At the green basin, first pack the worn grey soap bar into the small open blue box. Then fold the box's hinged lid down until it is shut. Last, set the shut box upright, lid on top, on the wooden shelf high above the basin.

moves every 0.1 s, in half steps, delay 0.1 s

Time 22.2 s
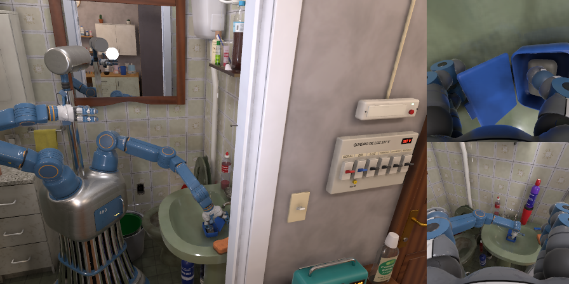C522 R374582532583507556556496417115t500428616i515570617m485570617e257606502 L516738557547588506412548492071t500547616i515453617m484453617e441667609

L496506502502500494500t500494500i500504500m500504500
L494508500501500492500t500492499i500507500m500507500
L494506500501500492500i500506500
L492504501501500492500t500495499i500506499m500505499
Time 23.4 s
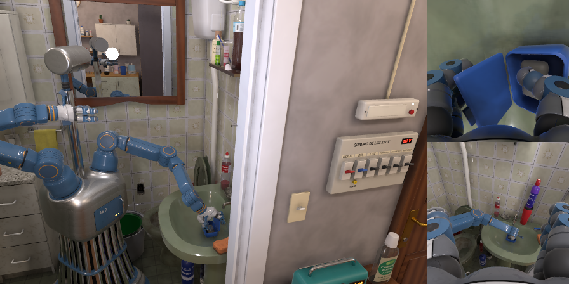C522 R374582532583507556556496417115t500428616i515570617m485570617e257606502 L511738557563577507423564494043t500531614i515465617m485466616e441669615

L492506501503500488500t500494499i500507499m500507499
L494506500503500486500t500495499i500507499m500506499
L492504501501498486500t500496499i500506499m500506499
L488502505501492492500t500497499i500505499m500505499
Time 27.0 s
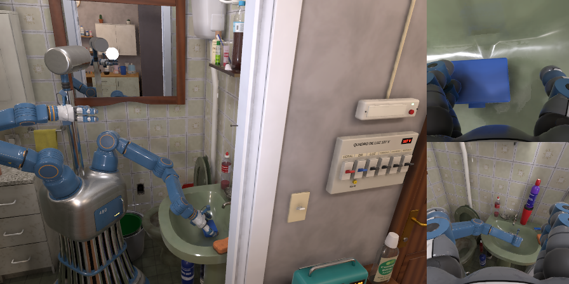C522 R374582532583507556556496417115t500428616i515570617m485570617e257606502 L504737552570568522527503404103t500564616i515438618m486438618e435684609

Lm499498500
L498498502t500502500i500498500
L496492506
L495486512502500500500t500502500i500498500
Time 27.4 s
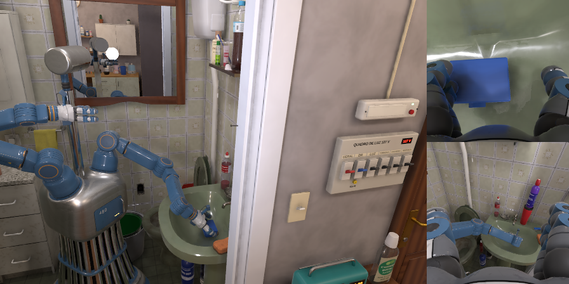C522 R374582532583507556556496417115t500428616i515570617m485570617e257606502 L504736552570568522527503404107t500565616i515437618m485434617e435684609

L490492521504500502500
L484504525506500502500t500501500i500499500
L486514525506500502500
L489520519
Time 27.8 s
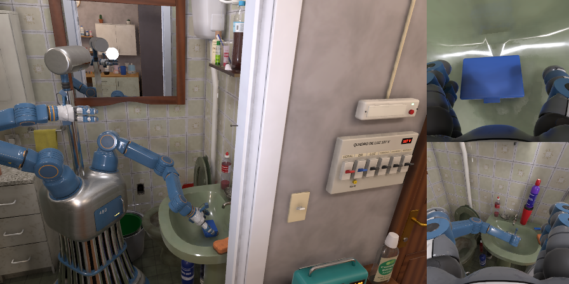C522 R374582532583507556556496417115t500428616i515570617m485570617e257606502 L501736557569568524527507404110t500567616i515435618m485435618e435684615

L493526511502500500500
L496530504
L498528500
L498524498
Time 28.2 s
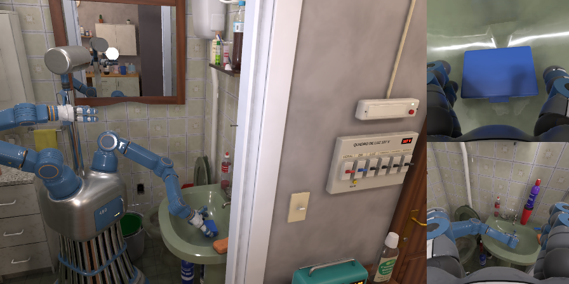C522 R374582532583507556556496417115t500428616i515570617m485570617e257606502 L500742559569568525527508404110t500567616i515435618m485435618e434686615

L498514500
hold
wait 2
Lt500494500i500505500m500505500
Lt500489500i500510500m500511500
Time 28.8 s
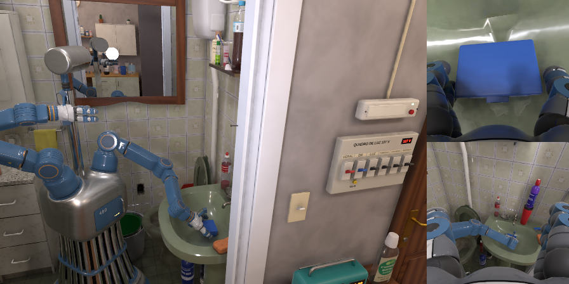C522 R374582532583507556556496417115t500428616i515570617m485570617e257606502 L500744559569568525527508404110t500567616i515435618m485435618e434687614

Lt500488500i500511500m500511500
Lt500489500i500510500m500511500
Lt500501500i500499500m500499500
Lt500497501i500502501m500502501
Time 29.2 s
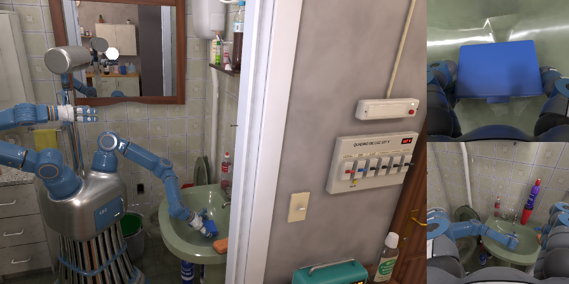C522 R374582532583507556556496417115t500428616i515570617m485570617e257606502 L500744559569568525527508404092t500558616i515443618m484443617e434687614

Lt500492501i500506501m500506501
Lt500490501i500508501m500508501
Lt500489501i500509501m500510501
Li500510501
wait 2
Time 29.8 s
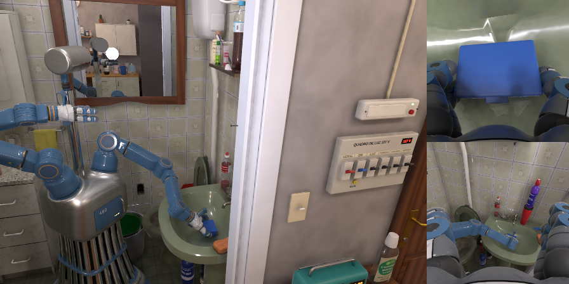C522 R374582532583507556556496417115t500428616i515570617m485570617e257606502 L500744559569568525527508404091t500556616i515443618m484443618e434687614

R500498500 L500498500m501510500
R500492500e500492500 L500492500e504486498
R500482500e500482500 L500482500e504476498
R498474500e500474500 L500472500e500472500
R498468502e500468500 L500466500e500468500
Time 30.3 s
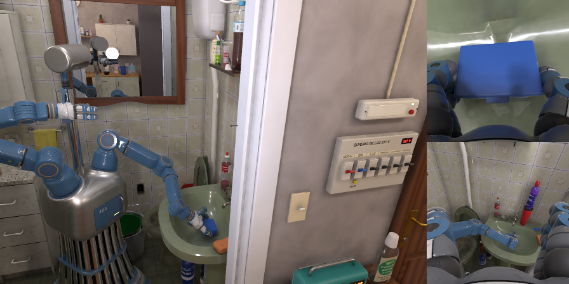C522 R375579532583507556556496417115t500428616i515570617m485570617e257604502 L500742559569568525527508404091t500556616i515443618m484443617e434684614

R498460502e500462500 L500460500e500462500
R500452500e502456502 L500452500e502456502
R500452500e502456502 L500450502e502456502
R498456500e500458500 L500454502e502458502
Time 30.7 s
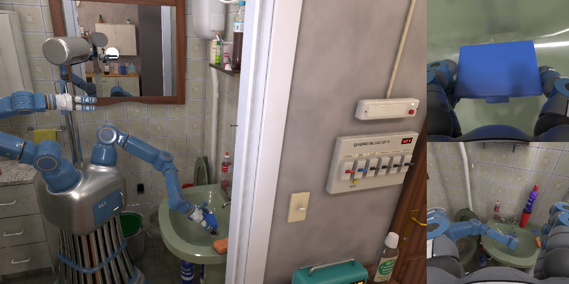C522 R374569532583507556556496417115t500428616i515570617m485570617e257593502 L500731559569568525527508404091t500556616i515443618m484443617e435674615

R498456500e500458500 L500456500e500458500
R500458500e500458500 L498458500e500458498
R500460500e500458500 L498460500e500458498
R500458502e500458500 L500458500e500458498
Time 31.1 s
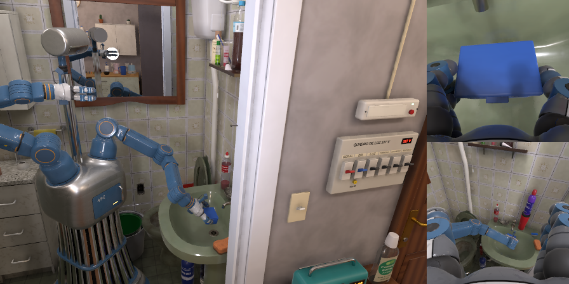C522 R374559532583507556556496417115t500428616i515570617m485570617e257584502 L500721559569568525527508404091t500556616i515443618m484443617e435664615

R498456502e500458500 L500456500e500458500
R498456500e500458500 L500456500e500458500
R498460500e500460500 L500458500e500458500
R500460500e500460500 L500458500e500458500
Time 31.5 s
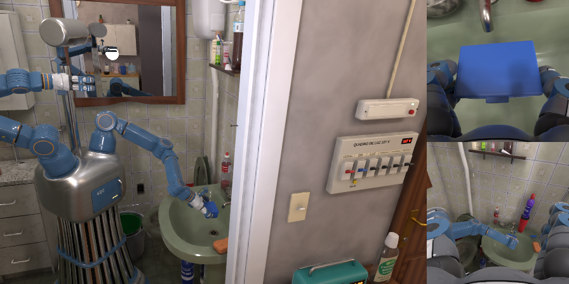C522 R374550532583507556556496417115t500428616i515570617m485570617e257574502 L500712559569568525527508404091t500556616i515443618m484443617e435655615

R500460500e500460500 L500460500e500460500
R500460500e500460500 L498462500e500462500
R500460500e500460500 L498460500e500462500
R498460500e500462500 L500458500e500460500
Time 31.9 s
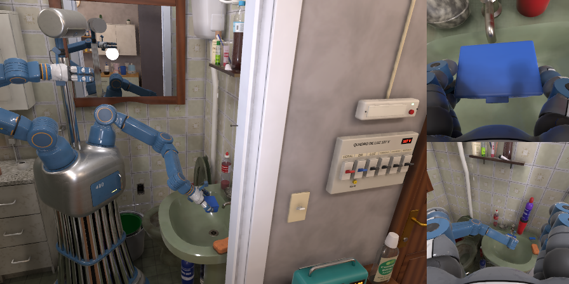C522 R374541532583507556556496417115t500428616i515570617m485570617e257565502 L500703559569568525527508404091t500556616i515443618m484443617e435646615

R498460500e500462500 L500458500e500460500
R500462502e500462498 L500462500e500462500
R500460502e500460500 L500460500e500462500
R498460500e500460500 L500460500e500460500
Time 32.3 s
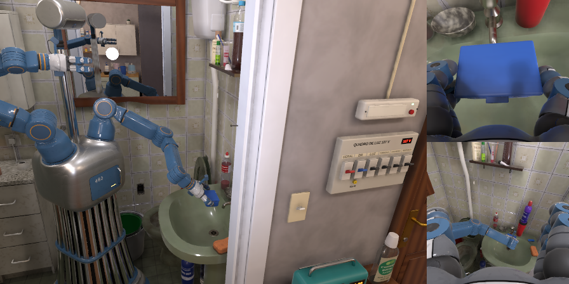C522 R374532532583507556556496417115t500428616i515570617m485570617e257557502 L500694559569568525527508404091t500556616i515443618m484443617e435637615

R498462500e500460500 L498460500e500460500
R498462500e500460500 L498460500e500460500
R500458500e500460500 L500458500e500460500
R500458500e500460500 L500460502e500460500
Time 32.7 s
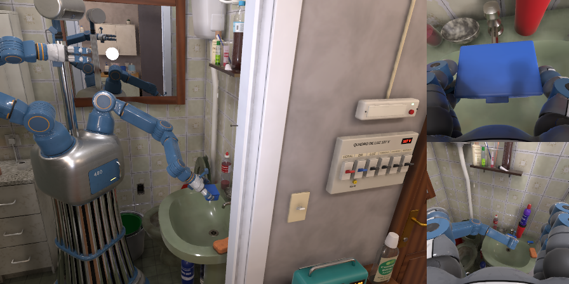C522 R374524532583507556556496417115t500428616i515570617m485570617e257550502 L500686559569568525527508404091t500556616i515443618m484443617e435630615

R500460500e500460498 L500460502e500460500
R498462500e500460498 L500460500e500460498
R498466500e498462498 L500464500e498462496
R498472500e498468498 L498472500e498468496
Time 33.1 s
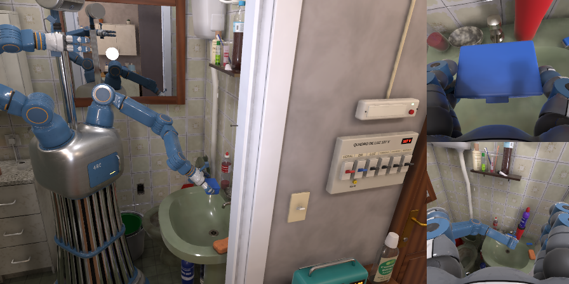C522 R374516532583507556556496417115t500428616i515570617m485570617e257541502 L500678559569568525527508404091t500556616i515443618m484443617e434621615

R500480500e500478498 L498480500e500478498
R500490502
L500496500i499509500
L500496500
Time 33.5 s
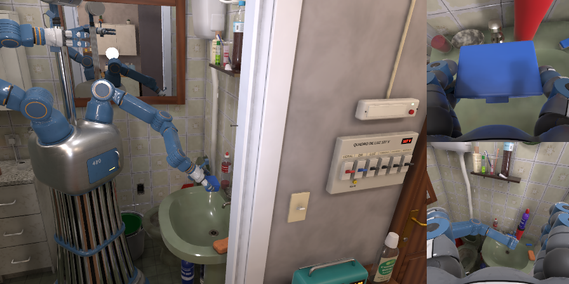C522 R374512532583507556556496417115t500428616i515570617m485570617e257536502 L500675559569568525527508404091t500556616i515443618m484443617e434616614

hold
hold
hold
L498482502
L496462504
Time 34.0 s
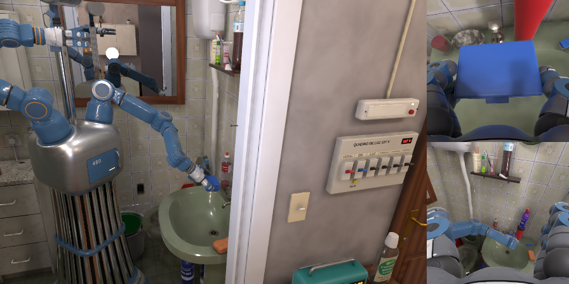C522 R374512532583507556556496417115t500428616i515570617m485570617e257536502 L500674559569568525527508404091t500556616i515443617m484443617e435616615

R498498500 L496442506500502498500
L495426508
L493410509502502498500e514462527
L493400509502502496500e512462527
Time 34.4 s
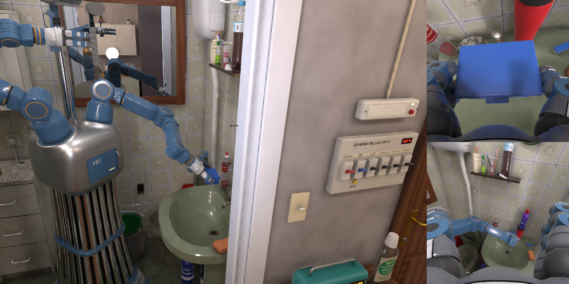C522 R374512532583507556556496417115t500428616i515570617m485570617e257536502 L499660560570567524526508404091t500556616i515443617m484443617e438609620

L493396511
L493394511500502498500
L493392509502502496500
L493394509502502496500e509452517
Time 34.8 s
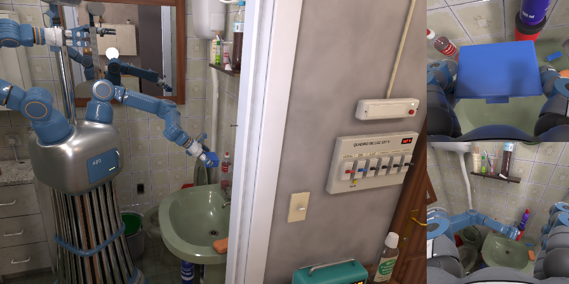C522 R374512532583507556556496417115t500428616i515570617m485570617e257536502 L497637562572565523524508403091t500556616i515443617m484443617e441597626

L493394509500502498500e507454515
L493394511500502498500e507444516
L493394511502502496500e507414515
Re498500500 L493394511502502496500e503390516
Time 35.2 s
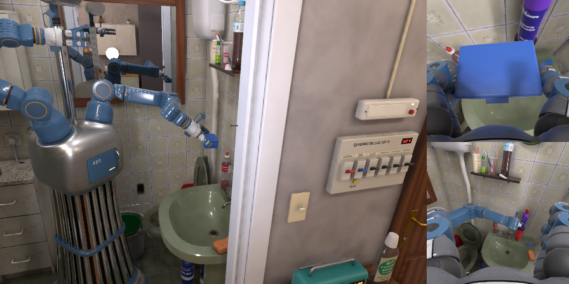C522 R374512532583507556556496417115t500428616i515570617m485570617e257536502 L495616564574564522522507403091t500556616i515443617m484443617e442589628

L493394509502504496500e493378517
L493394509e485378511
L493394511500502498500e475382510
L493394511500502496500e473404510
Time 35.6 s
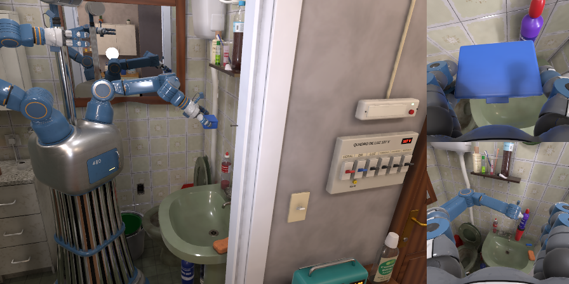C522 R374512532583507556556496417115t500428616i515570617m485570617e257536502 L494590567577561521520508402091t500556616i515443617m484443617e439557632

L491394511e477434508
L493394509500502498500e472434506
L493396509500504496500e466428507
L493394511
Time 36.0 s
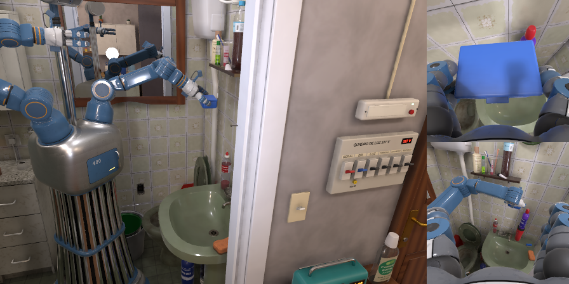C522 R374512532583507556556496417115t500428616i515570617m485570617e257536502 L492567569578559519519507402091t500556616i515443617m484443617e433541634

L495394514502500496500
L499398516
L512408525500496498500
L525420534500492498500e487480493
